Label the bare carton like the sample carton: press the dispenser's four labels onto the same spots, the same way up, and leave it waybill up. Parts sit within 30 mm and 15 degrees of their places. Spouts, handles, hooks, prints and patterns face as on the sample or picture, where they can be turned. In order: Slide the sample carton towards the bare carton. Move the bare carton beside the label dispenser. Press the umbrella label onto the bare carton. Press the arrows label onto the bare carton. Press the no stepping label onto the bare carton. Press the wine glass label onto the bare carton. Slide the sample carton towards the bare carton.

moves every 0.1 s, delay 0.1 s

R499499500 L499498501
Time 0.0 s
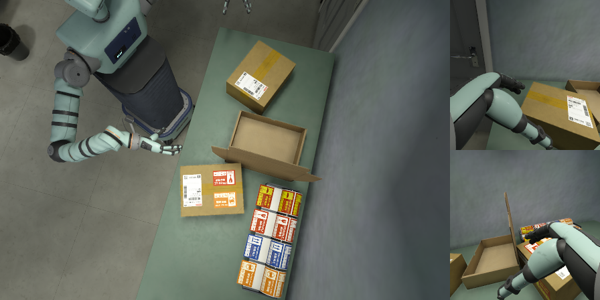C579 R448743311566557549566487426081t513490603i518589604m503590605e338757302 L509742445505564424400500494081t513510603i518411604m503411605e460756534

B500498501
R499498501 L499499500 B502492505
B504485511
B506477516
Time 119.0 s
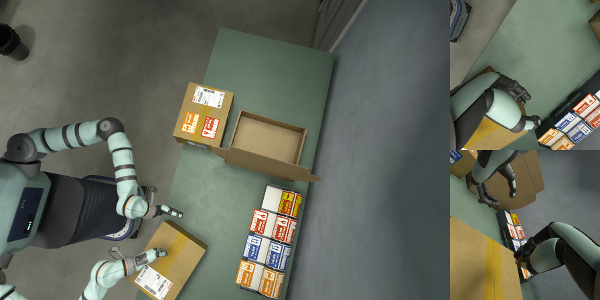C579 R441765206545589496582461542000t511536603i519541605m503541605e358750140 L455765241593521470520402494030t512482604i517440605m504439605e393736317

hold
hold
B502499500
B510496500
B521493501
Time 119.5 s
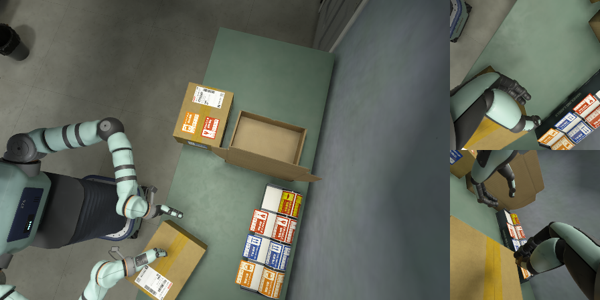C579 R441765206545589496582461542000t511536603i519541605m503541605e358750140 L455765241593521470520402494030t512482604i517440605m504439605e393736317

B531489502
B539485502
B546483502
B552481503
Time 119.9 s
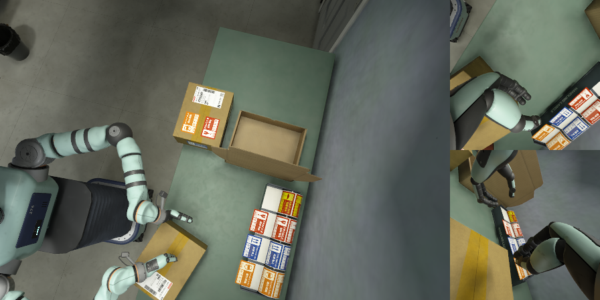C579 R453765200545589496582461543000t511536603i519541605m503541605e370750134 L467766235593521470520402494030t512482604i517440605m504439605e405736310

B555480503
B555480503
B554480502
B551481502
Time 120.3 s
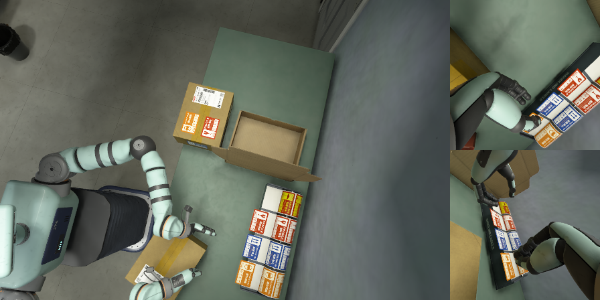C579 R475765188545589496581461543000t511536603i519541605m503541605e393750122 L489766223593521471520402494030t512482604i517440605m504439605e426736299

B546484502
B538487502
B529489502
L496496503 B519492501
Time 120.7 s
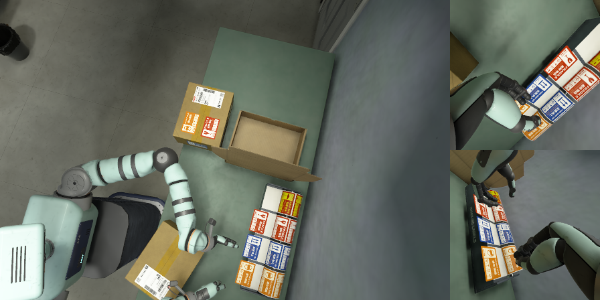C579 R495765178545589497581461544000t511536603i519541605m503541605e413750111 L509766213594521472520402494030t512482604i517440605m504439605e445736289

B509497500
hold
hold
Rt500500499
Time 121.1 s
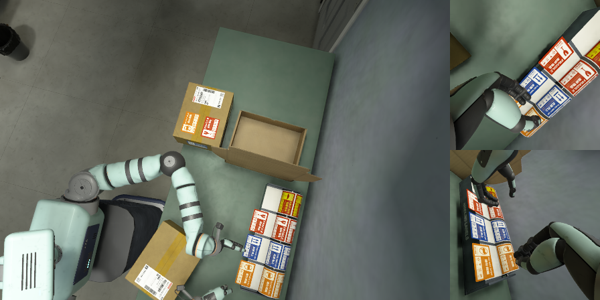C579 R499765176545589497581461544000t511536603i519541605m503541605e418750108 L513765211594521472520402494030t512482604i517440605m504439605e449735287

Ri501500500
hold
L500499499500499500500
Ri500501500
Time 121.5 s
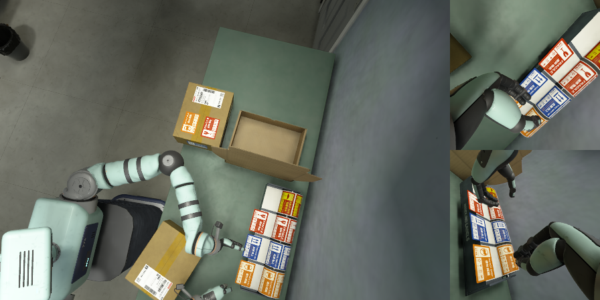C579 R499765176545589497581461544000t511535602i519541605m503541605e418750109 L513766211594521472520402494030t512482604i517440605m504439605e449736286

hold
Rt501500500
R500499500 L499499501
R509508499 L498510501
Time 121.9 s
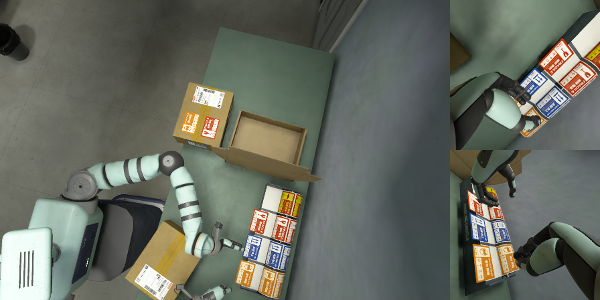C579 R499765176545589497581461544000t511535602i519540605m503541605e418750109 L513765211594521473520402494030t512482604i517440605m504439605e449736286

R520519498 L496523502
R531530496 L494535504
R538538495 L492544507500501501500
R538538495 L495547506
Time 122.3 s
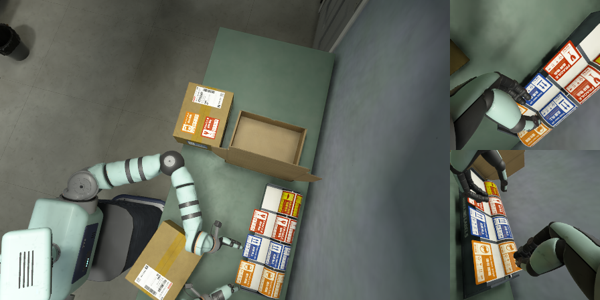C579 R508773175545589497581461544000t511534602i519540605m503541605e420754113 L512775212594521473520402494030t512482604i517440605m504439605e449741288

R533535495 L500545502500500500500
R522524496 L503534497
R511512497t500501500 L505522495500500499500
R504504499 L503510496
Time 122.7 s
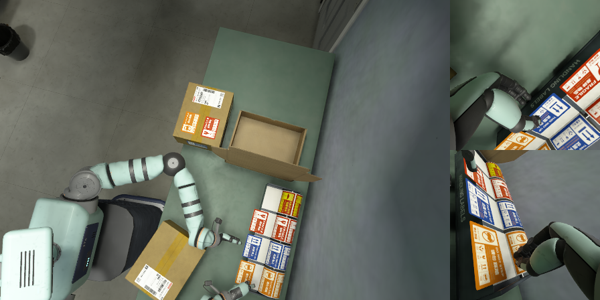C579 R523789174545589497581461544000t511534602i519540605m503541605e424759122 L512795213594522472521402494030t512482604i517440605m504439605e448752287

hold
L498499500
R498498500
Lt500499500i500502500m500501500
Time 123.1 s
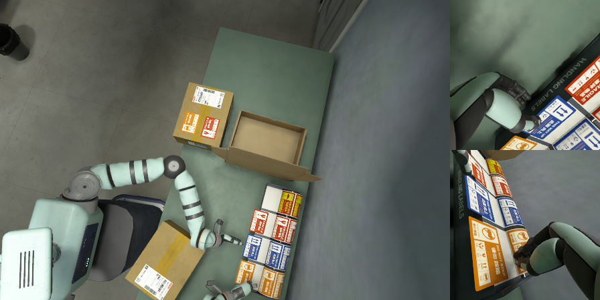C579 R524790173545589497581461544000t511535602i519540605m503541605e424760123 L513798212594521472520402494030t512482604i517440605m504439605e448754286

L503498498500500499500t500496500i500505500m500505500
R499499500 L508498497499500498500
R499500500 L512499497499500497500t500496500i500505500m500505500
R498501500 L513499496499500496500t500496500i500505500m500505500
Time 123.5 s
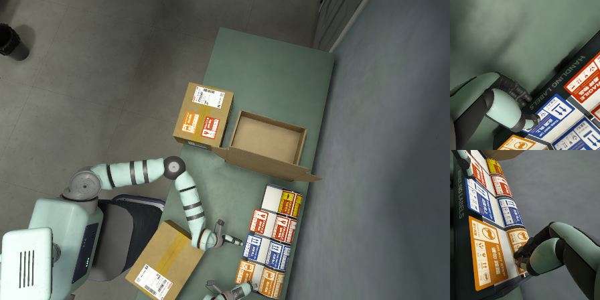C579 R524790173545589497581461544000t511535602i519540605m503541605e424760123 L515798211594519472519402495023t512479604i517444605m504443605e448754285

R498503500 L511499496499500496500i500505500m500505500
R499504500 L508498497499500497500t500497500i500505500m500505500
R499504500 Lt500496500i500506500m500505500
R498504501t501501500 L500498500t500496500i500506500m500505500
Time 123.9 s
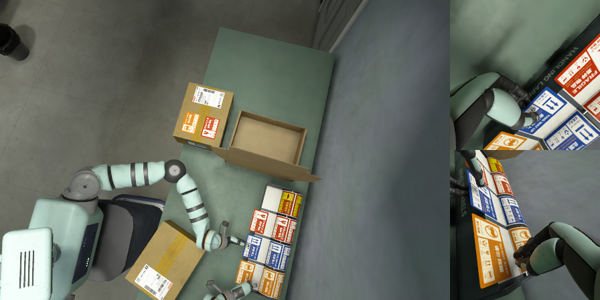C579 R524792173545589497581461544000t511535602i519540605m503541605e424761124 L521798210595514472514401496014t513476604i517449605m504449605e448756282

R498504501 Lt500496500i500506500m500505500
R499502500i500501500 Lt500496500i500505500m500505500
R499501500 Lt500496500m500505500
Lt500496500
